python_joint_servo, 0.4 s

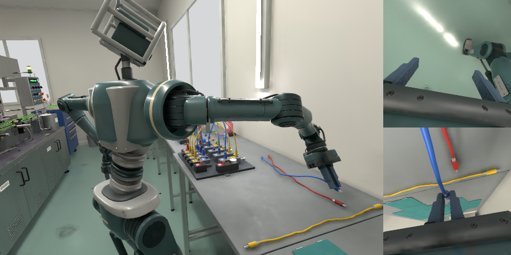R joints 88 52 -119 60 75 -88 -47, 463 -569 938, -31 -52 -80, 86 -51 1, 12. L joints 73 105 -146 127 -149 36 -128, 89 404 791, 0 -2 -100, 0 -100 2, 110. Torso joints 470. Base. Camera -364 -677 1332, 70 68 -22, 68 -73 -6
right.servo_j([1.543, 0.909, -2.068, 1.046, 1.316, -1.534, -0.816])
right.gripper.move(0.012)
left.servo_j([1.270, 1.827, -2.546, 2.221, -2.601, 0.627, -2.239])
left.gripper.move(0.110)
torso.move(0.470)
base.move(0.000, 0.000, 0.000)

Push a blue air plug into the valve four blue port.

right.servo_j([1.752, 0.945, -1.911, 1.046, 1.527, -1.741, -0.689])
right.gripper.move(0.000)
